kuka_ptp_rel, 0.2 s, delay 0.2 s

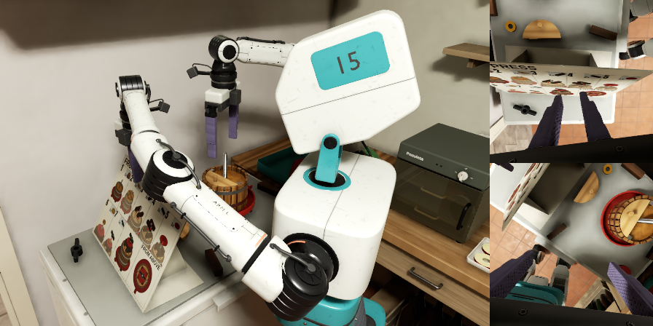R joints 147 26 -114 87 139 -99 50, 395 -129 409, 0 0 -100, 7 -100 0, 128. L joints 114 -3 -93 36 -72 107 -64, 559 31 323, -1 0 -100, -97 26 1, 30. Torso joints 395. Base. Camera -61 710 861, 37 -80 -47, -90 -44 4

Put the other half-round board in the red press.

R: PTP_REL {A1 -4.11, A2 0.36, A3 -2.23, A4 0.74, A5 -3.75, A6 4.57, A7 -5.34}
R: GRIP(92.5)
L: PTP_REL {A1 0.01, A2 0.19, A3 0.03, A4 0.35, A5 0.02, A6 -0.06, A7 0.16}
